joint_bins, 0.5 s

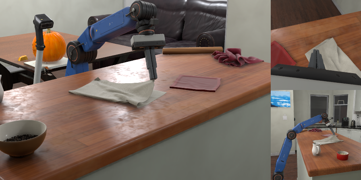R joints 44 15 53 -15 85 26, 762 -638 1136, 15 -50 -85, -95 -30 1, 2. Camera 749 -2117 1568, -4 95 -31, 100 3 -1

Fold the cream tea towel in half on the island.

125 130 125 126 129 134 0
